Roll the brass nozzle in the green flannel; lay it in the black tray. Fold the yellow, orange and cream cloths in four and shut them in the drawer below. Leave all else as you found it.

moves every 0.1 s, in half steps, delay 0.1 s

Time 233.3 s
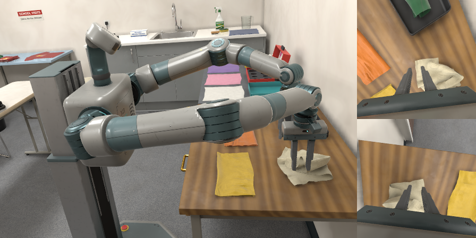C525 R593658462502600502400502509031e520582414 L598657513499600499586500448031e539577573

R490514494495470504500 L512518491
R490514497496472502500 L507518495501502498500
R494518499499482502500 L504522498501502498500
R496522500 L501524498e504516486
R498528499500498500500 L498528499
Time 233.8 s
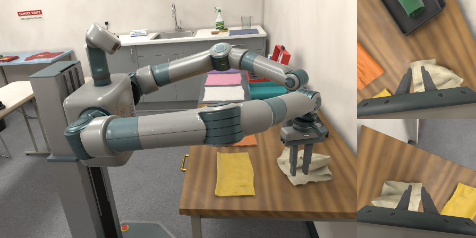C525 R591661461500600500401500489031e520584414 L601661511500600500585500447031e540580570

R498532499 L497530501
R497532501 L497530501
R497528501 L497528501
R497522501 L497522501
R497516501e506510510 L497518501
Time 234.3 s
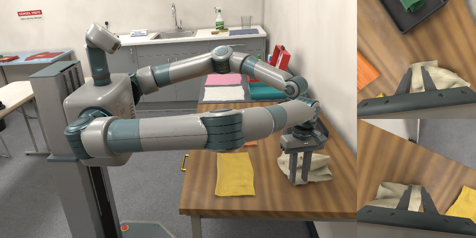C525 R591669460500600500401500488031e521588414 L601669511500600500585500447031e541584569

R497512501 L497512501
R497508501 L497508501
hold
hold
R498504499500500500496 L499502502500500500497
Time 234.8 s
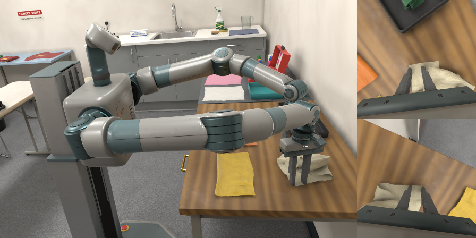C525 R591671460500600500401500488031e521588414 L601671511500600500585500447031e541585569

hold
hold
L497504501500500500497
hold
hold
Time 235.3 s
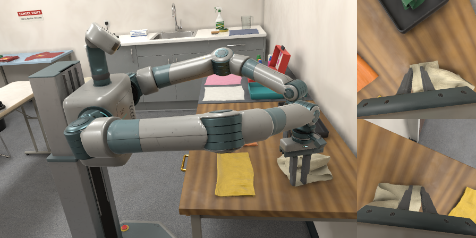C525 R591671460500600500401500488027e521588414 L601671511500600500585500447025e541585569

R497504501499500502496 L499504502500500500497
hold
R497504501500500500497
hold
hold
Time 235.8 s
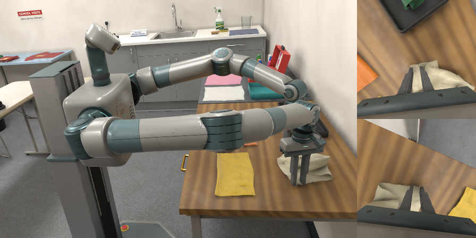C525 R591671460500600500401500488021e521588414 L601671511500600500585500447023e541585569

hold
R498506499499500502497 L498504499500500500496
hold
hold
hold
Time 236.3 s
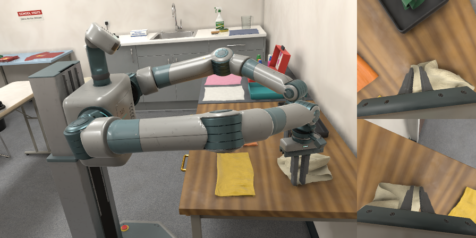C525 R591671460500600499401500488019e521588415 L601671511500600500585500447020e541585569

R497506501500500500495 L499504502500500500494
hold
R497506501500500500495 L499504502500500500495
hold
R498506499500500500496 L498504499500500500497
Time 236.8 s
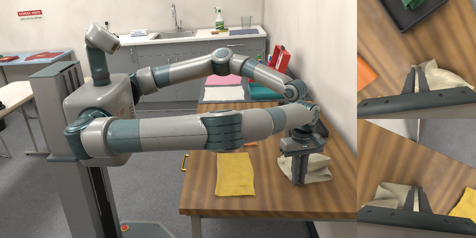C525 R592671461500600499401500488012e521588415 L601671511500600500585500447010e541585569

hold
R497506498502500501495
R497506498502500501495
R497506498500500500495
R497506501499500502495
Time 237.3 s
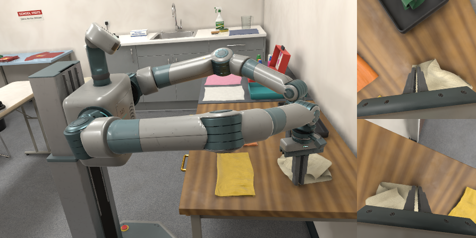C525 R592671461500600500401500488008e521588414 L601671511500600500585500447006e541585569

hold
hold
R497506498500500500500
hold
hold
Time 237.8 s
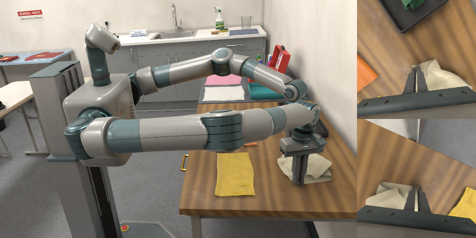C525 R592671461500600500401500488008e521589415 L601671511500600500585500447005e541585569

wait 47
R498504499 L497502501
hold
R496502500 L497500501
R496500500 L498498499
R497498498 L498496499
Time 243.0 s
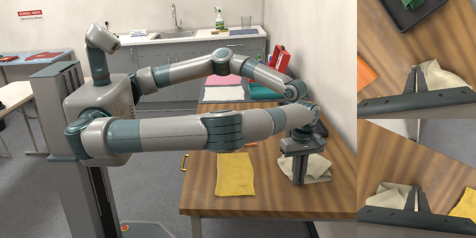C525 R592671461500600500401500488008e521588414 L601671511500600500585500447005e541585569

R498494499 L497494501500500500495
R498488499 L497488501
R497482501 L497480501e497490494
R497476501 L497472501
R500468500 L495468501
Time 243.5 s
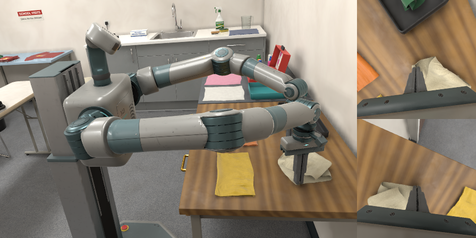C525 R592669460500600500401500488002e521587414 L601669511500600500585500447002e540583569

R500464500 L495464501
R500464500 L495464501
R500470500 L495470501
R500478500 L496480500
R500488500 L496488500
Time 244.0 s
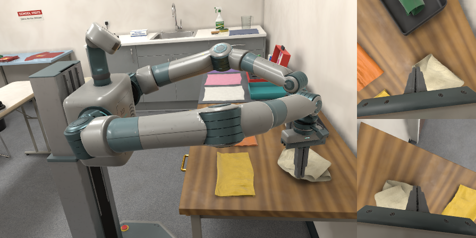C525 R592662460500600500401500488002e520584415 L600662511500600500585500447002e540579570

hold
L497496501
hold
R496498500
hold
hold
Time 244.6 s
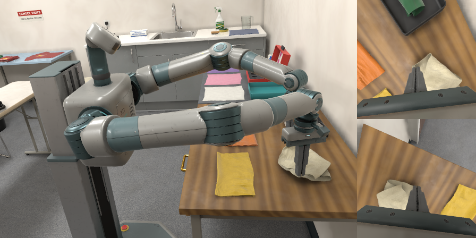C525 R592661460500600500401500488002e520583415 L600661511500600500585500447002e540579570

hold
R499498502
L496498502
hold
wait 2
R497494501 L497492501
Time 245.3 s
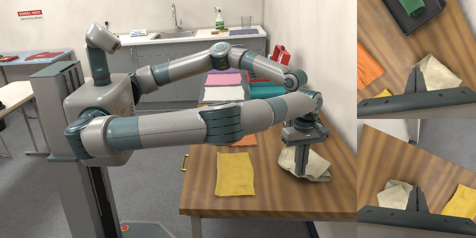C525 R592661460500600500401500488002e520583415 L600661511500600500585500447002e540579570

R497486501501502498500 L497486501499498497500
R497474498499504497500 L496474502499494497500
R495464497500504496500 L495464504498492496500
R496454495499504495500 L495454504499490495500e494474503
R496446495499506495500 L496448507499488495500e491468504
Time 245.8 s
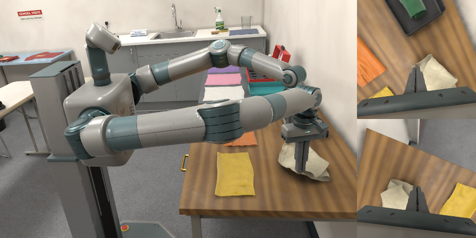C525 R592657460502600500400502490002e520581414 L600656512502600500586498450002e539576572

R496438495499508495500 L496440507499486495500
R496434495500508493500 L496436507499484495500
R496432495500508493500 L494432506499484495500
R496434495500508493500 L493432505500484493500
R497434494500508493500 L493434505498486492500e484462507
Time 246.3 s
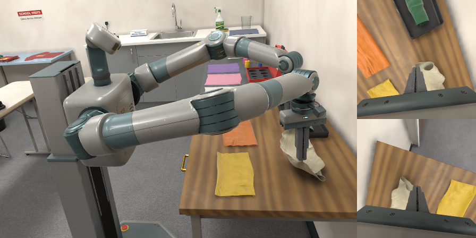C525 R592641459507600499400507497002e516572411 L599641513507600499592493461002e535566575

R496438495500508493500 L492438507498486492500e484462507
R493440496500508493500 L492440507497486494500e485468510
R490442497500508493500 L490442506497488494500e484470512
R488440497501506491500 L487440506496488491500e483466513
R483440497501506491500 L484440507496488491500
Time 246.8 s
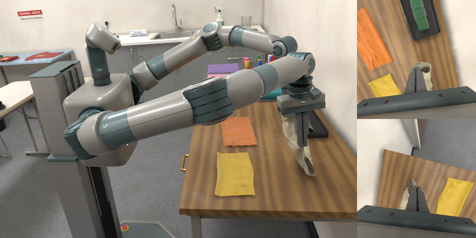C525 R591630458512599498401512502002e513566410 L598629514513599498595488470002e532558578

R479438497501506491500e477462489 L479436508496488491500
R476436498499508490500 L476438509496488491500
R475438499499506490500 L476438509496488491500
R472440500499506490500 L474440508496490491500
R472444500501506491500 L474444508498490492500e475466515
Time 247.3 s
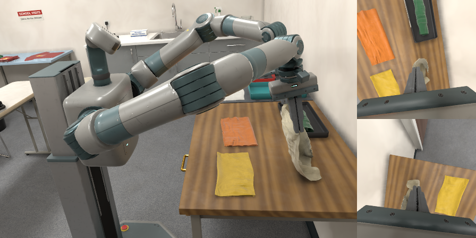C525 R586615457521598497402521507002e506555405 L593614516521598497596479480002e525548585

R469448501501506491500 L473448507498490492500e474466513
R471454502501506491500 L473454507498490492500e475468511
R471460502501506491500 L473460507498490492500
R470466503501504491500 L471466506498494492500
R469468505499502490500 L469468505498496492500
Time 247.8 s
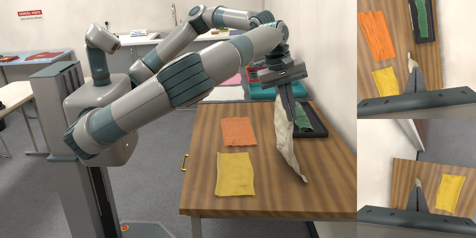C525 R580605457528596497405528512002e500549401 L587605517528596497595472488002e518540589

R465470505499502490500 L466470503497500489500
R462472506499500490500 L463472504497500489500
R459474506499500490500 L459474506499500490500
R459476506499500490500 L459474506499500490500
R460476505499500490500 L459476506499500490500e473476519
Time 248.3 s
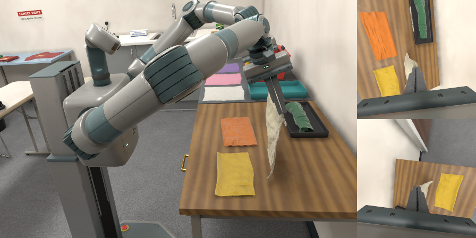C525 R572599458535593496407536512002e493544397 L580599518536593496593464488002e512535595

R462480506498500492500 L462480506498500492500
R465480505498500492500 L465482505500500493500
R469486505499500495500 L469486505499500495500
R477488503 L477488503500500496500
R483492502499500497500e489490498 L485492503499500497500
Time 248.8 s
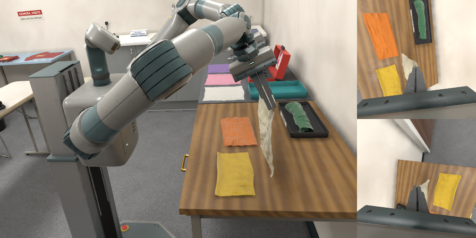C525 R565596459541591495409541511002e489541394 L573595519541591495590459489002e507531598

hold
L495496501
hold
hold
L497498501501500498500
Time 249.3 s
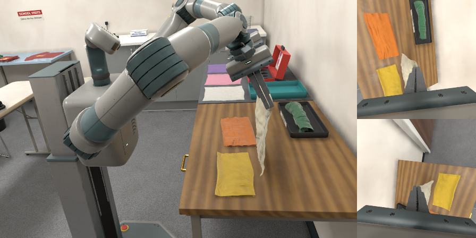C525 R564595459541591494410542511002e487540394 L572595519541591495590458489002e506530599

hold
hold
hold
hold
hold
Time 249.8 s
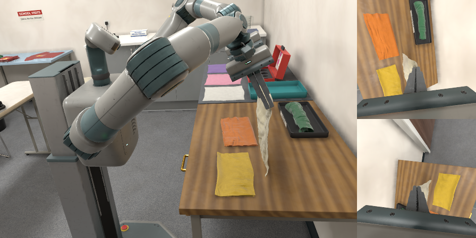C525 R564595459541591494410542511002e487540394 L572595519542591495590458488002e506530599

hold
hold
hold
hold
hold
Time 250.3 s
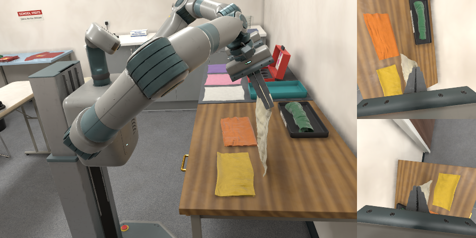C525 R564595459541591494410542511002e487540394 L572595519542591495590458488002e506530599

hold
hold
hold
hold
hold
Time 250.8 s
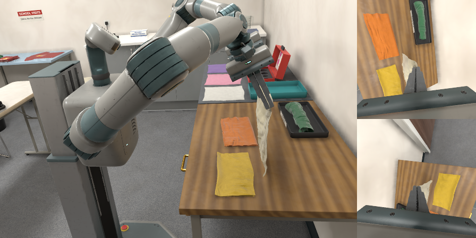C525 R564595459541591494410542511002e487540394 L572595519542591495590458488002e506530599

hold
hold
hold
hold
hold
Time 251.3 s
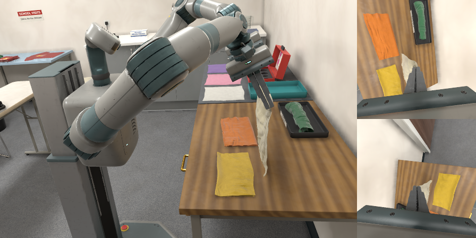C525 R564595459541591494410542511002e487540394 L572595519542591495590458488002e506530599

hold
hold
R498500496 L498502496
R496504491 L496506491
R495512485501500503500 L495512485501500503500
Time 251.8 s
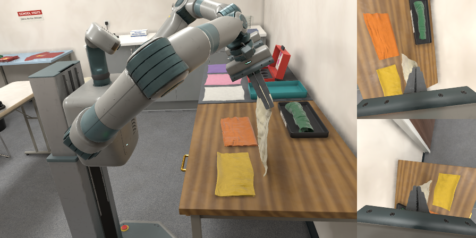C525 R564595459541591494410542511002e487540393 L572595519542591495590458489002e506530599

R493520480 L495518481500500504500
R495526476500500504500 L495524476500500504500
R495528476500500504500 L495528476500500504500
R495528481501500505500 L495530481500500504500e517508475
R496528486501500505500 L496528486500500504500
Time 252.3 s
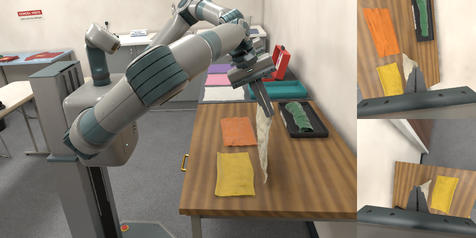C525 R563601454538592495408539511002e487544389 L571601514539592495591461488002e510532595

R500528493 L501528491500500504500
R506528497500500504500 L505528496500500504500
R515530497 L515530497501500505500
R524530498500500504500 L524530498
R532530498500500504500 L532532498501500503500
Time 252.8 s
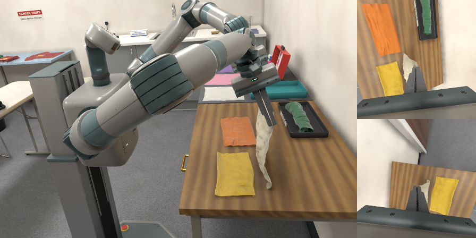C525 R565607453535593495407536511002e489547388 L573607513535594496593465488002e513534593

R534532497501500505500 L534532497501500503500
R537532496 L538532499501500503500e526526478
R539532497501500503500 L539532497501500503500
R539532497501500503500 L539532497501500503500
R539532497501500503500 L539532497500500504500
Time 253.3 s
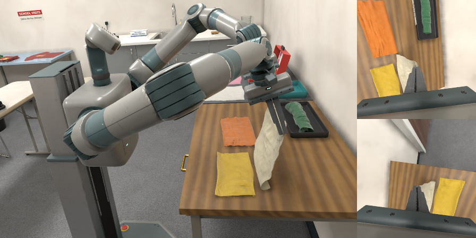C525 R575616452531595496406532512002e496553392 L582616512532595496594468488002e519541588

R539534497501500503500e530522520 L539532497500500504500
R539536497500500504500 L538536499500500504500
R539536500500500504500 L539538500501500503500
R541540501501500505500 L541540501500500504500
R546542501501500505500 L546542501501500505500e530542469
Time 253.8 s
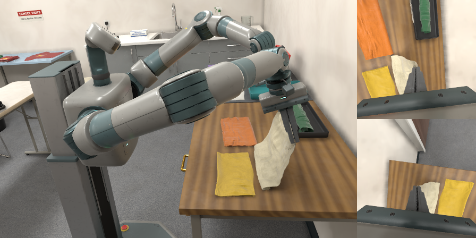C525 R584624451527596496405528512002e503558396 L592624512528596496595472488002e526549584

R547544502501500505500 L547544502501500505500e529542466
R547542502500500504500 L547542502501500505500
R545542503500500504500 L545542503
R542538504501502503500 L542538504501500503500
R537536503501500503500 L539536504501500503500
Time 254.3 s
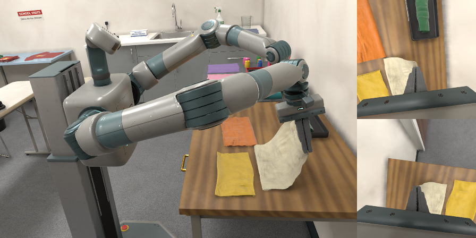C525 R595635452523597497403523512002e511566404 L603634512524597497596476488002e531558579

R533530503501500503500 L533530503500500504500
R527524502501500503500 L527526502
R520518502 L520518502
R512510503 L512512503502500501500
R505504503500500500500
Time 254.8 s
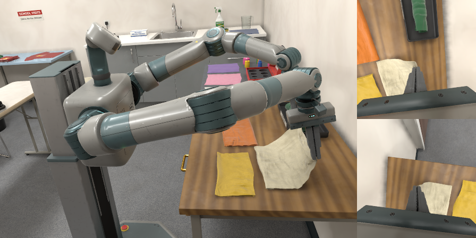C525 R601640453521598497403521512002e514571408 L609640513521598497597479488002e534564576

R500500500
L498498499
hold
hold
hold
R495498501 L492498502
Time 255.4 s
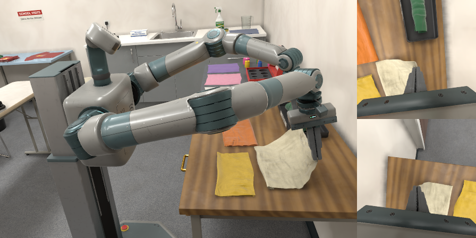C525 R602641453521598497403521512002e515571409 L609641513521598498597479487002e535565574

R489500503 L486500504
R479500504 L478500506
R472500504 L470502508e495490513
R465502508 L464502509
R464504509 L462502510
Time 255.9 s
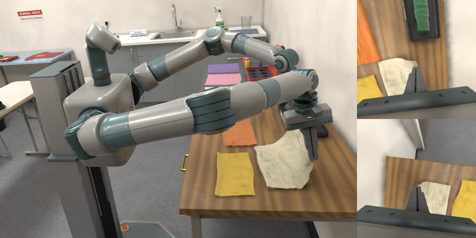C525 R598641453521598497403521513002e514571407 L606641513521598498597479487002e534563577

R463504508 L460504509
R464504507 L460504509499500502500
R464506507e495492493 L461506512
R465510508501498503500 L462508510501498503500
R465512508500498504500 L461514512500498504500
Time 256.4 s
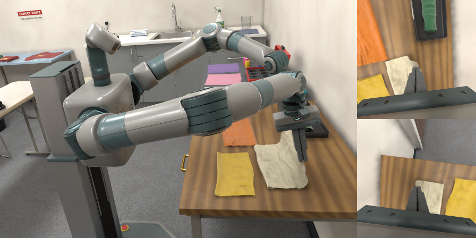C525 R590643455521598497403521512002e511568402 L596643516521598498597479488002e532560584

R464516507500498507500 L459516511500498504500
R464520507500498507500 L459520511500498507500e498502511
R464522507500496507500 L460520509500496507500
R464524507500496507500 L463522508500496507500
R468524507500496507500 L464524509500496507500
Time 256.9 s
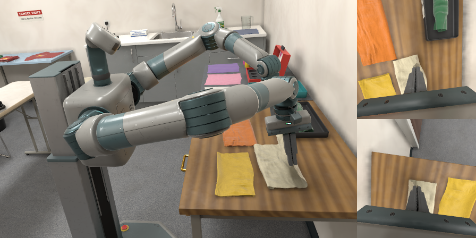C525 R583647456516599498402516510002e510569400 L589647517517599498598483490002e531559587

R471528506501498510500 L469528510501498510500
R474532505501498510500 L470532508501498510500
R475538504501498510500 L471538506501498510500
R475542504501498510500 L471544506501498510500e512524495
R475544504503500511500 L474546505502498513500e513528494
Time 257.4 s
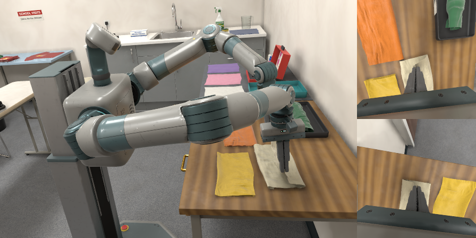C525 R577656457508600499401509508002e511574399 L581656519509600499599491492002e532563589

R477544503503500511500 L475546506502498513500e514530492
R480542502501498510500 L478544506503498511500e514532492
R482538503501498510500 L479538504502500508500e511526493
R486528504 L485528503500500507500
R489520503500500504500 L487518502
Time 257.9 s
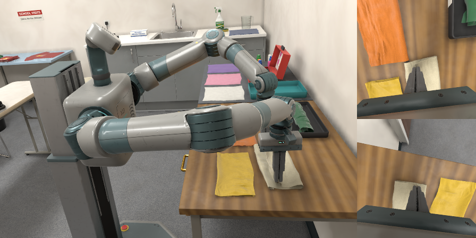C525 R573665458501600500400501507002e513579399 L577665520501600500600499492002e534568588

R493510500
L496502502
hold
hold
L498498499
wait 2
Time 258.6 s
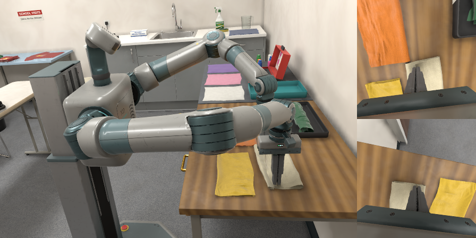C525 R572667458500600500400500507002e513580399 L576667520500600500600500492002e534569588

hold
L498498499
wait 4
R497502501 L497500501
R497506501 L496506502
R497512501 L495512504
R497516501 L495516504
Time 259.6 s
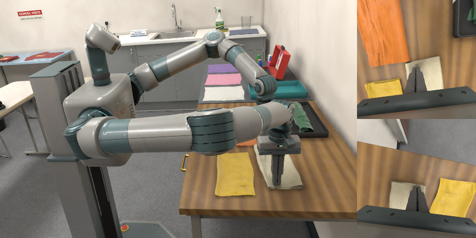C525 R572667458500600500400500507002e513580399 L576667520500600500600500492002e535569588

R497516501 L495516504
R497516501 L495514504
R497510501 L498508503
R497508501500500500506 L498504503500500500510
R496508500 L496502502500500500506
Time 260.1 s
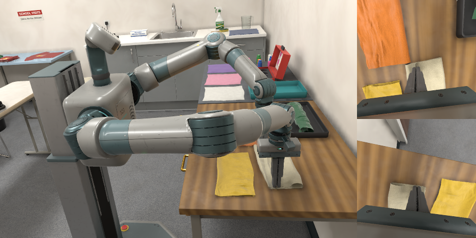C525 R572670458500600500400500508007e514582399 L576670521500600500600500492012e535571589

R495504501500500500506 L495502501
R490504501 L492502502500500500505
R488504500500500500507 L490502501502500501513
R486504501 L487502502
R484504500500500500507 L485502503500500500507
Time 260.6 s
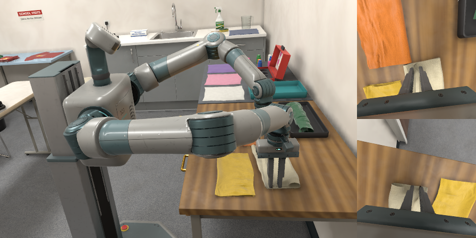C525 R571670458500600500400500508019e513582399 L575670521500600500600500493019e535571589

R484504500 L485502503
R486504501500500500506 L485502503500500500507
R488504500 L487502502
R490504501 L490502501
hold
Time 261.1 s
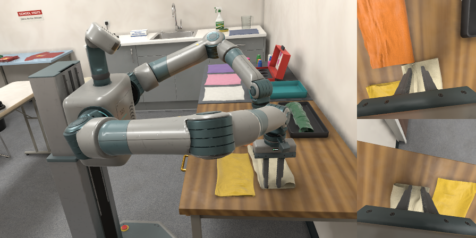C525 R568670458500600500400500508031e512581397 L572670521500600500600500493032e534570590

hold
R497500501 L497498501
R497494501499500502503 L497492501e499494495
R497484501 L497482501
R497474501 L497472501500500500503
R497464501 L497464501500500500503
